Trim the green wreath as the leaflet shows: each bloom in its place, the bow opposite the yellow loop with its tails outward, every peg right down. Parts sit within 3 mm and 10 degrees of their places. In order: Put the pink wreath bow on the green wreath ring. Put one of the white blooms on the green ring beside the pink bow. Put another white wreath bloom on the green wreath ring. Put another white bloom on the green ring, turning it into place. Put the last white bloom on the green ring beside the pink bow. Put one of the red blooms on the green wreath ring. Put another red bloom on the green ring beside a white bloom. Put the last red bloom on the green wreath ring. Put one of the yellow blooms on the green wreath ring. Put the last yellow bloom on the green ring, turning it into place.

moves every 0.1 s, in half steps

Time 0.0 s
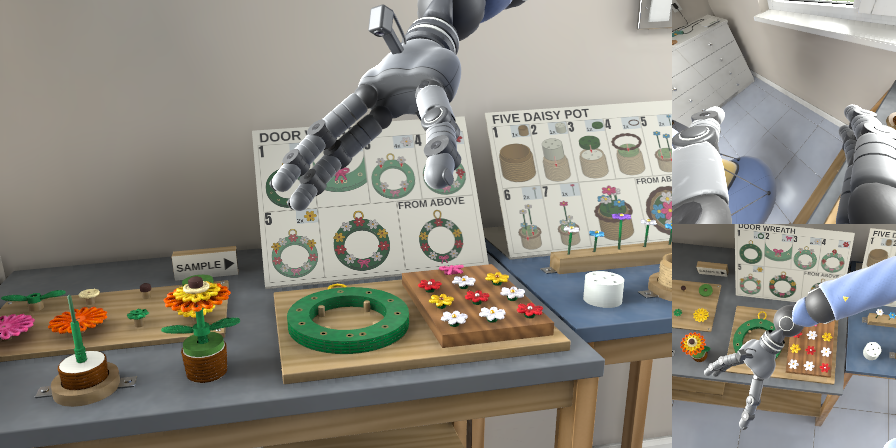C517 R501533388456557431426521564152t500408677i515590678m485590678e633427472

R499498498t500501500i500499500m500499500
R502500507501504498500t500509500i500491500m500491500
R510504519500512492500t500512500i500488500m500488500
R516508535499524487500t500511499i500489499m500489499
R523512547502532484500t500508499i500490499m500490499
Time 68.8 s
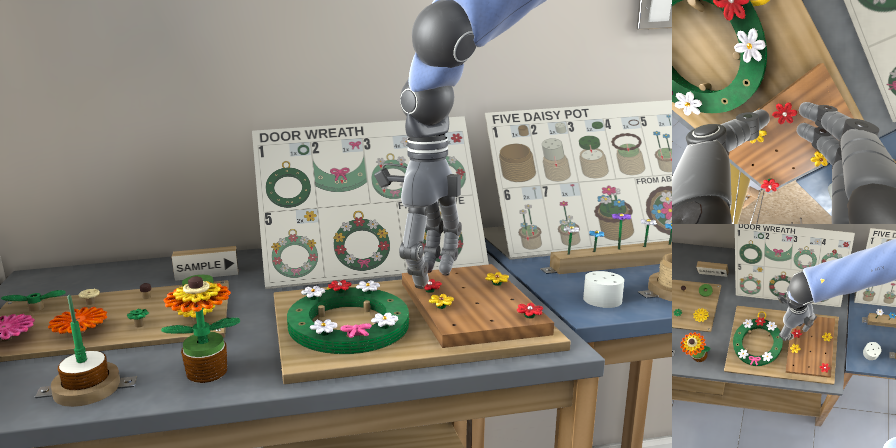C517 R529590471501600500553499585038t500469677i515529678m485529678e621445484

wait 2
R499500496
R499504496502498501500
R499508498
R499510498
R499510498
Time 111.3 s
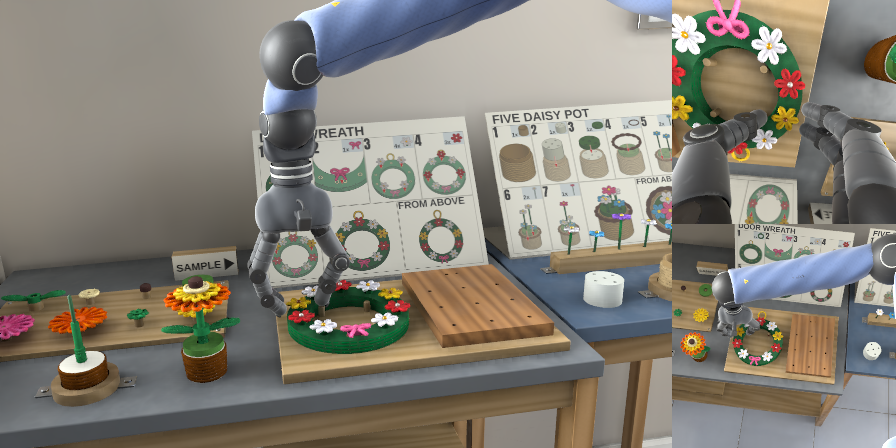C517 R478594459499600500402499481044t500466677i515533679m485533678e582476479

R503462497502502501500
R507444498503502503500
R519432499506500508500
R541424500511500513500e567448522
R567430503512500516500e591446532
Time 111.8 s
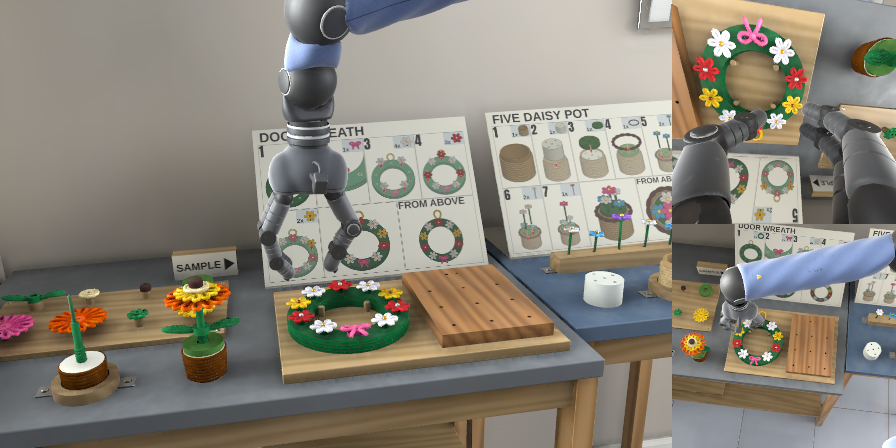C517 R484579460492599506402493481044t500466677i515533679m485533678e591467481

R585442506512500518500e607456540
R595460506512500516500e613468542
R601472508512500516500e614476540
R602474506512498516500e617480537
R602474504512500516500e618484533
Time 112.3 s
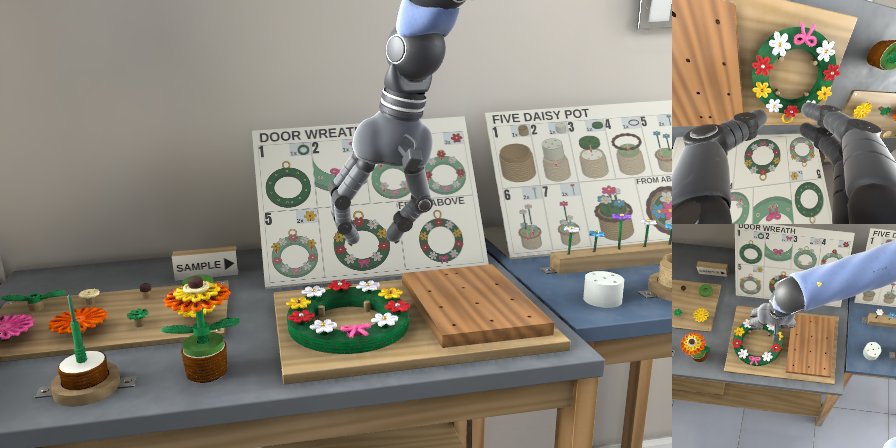C517 R510569462476595518404480479044t500466677i515533679m485533678e621457491

R602476504512500516500e615486526
R600478505512500516500e615488520
R595480506512500516500e609492516
R581480505511500513500e596496511
R565482503508500508500
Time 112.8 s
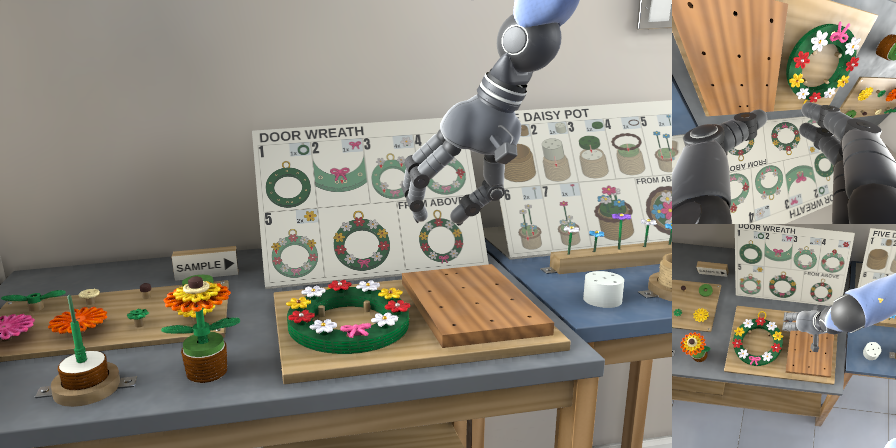C517 R534564465462588528408468476044t500466677i515533679m485533678e650453495

R548490500507500506500
R529492499
R513496499502500501500
hold
R499498498
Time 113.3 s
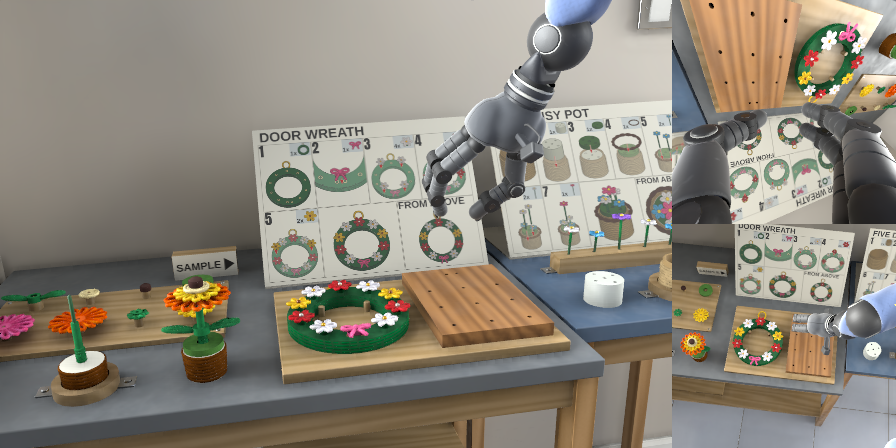C517 R540563465460587530409466475044t500466677i515533679m485533678e658453496

hold
hold
hold
hold
hold
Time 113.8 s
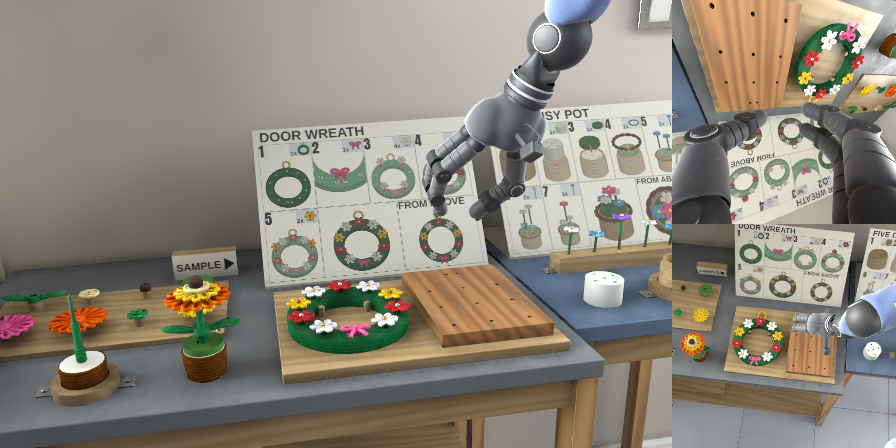C517 R540563465460587530409467475044t500466677i515533679m485533678e658453496

hold
hold
hold
hold
hold
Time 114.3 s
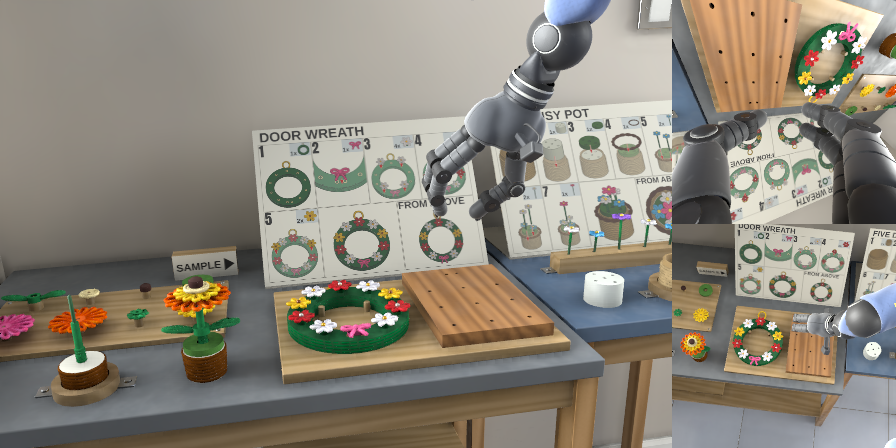C517 R540563465460587530409467475044t500466677i515533679m485533678e658453496

done
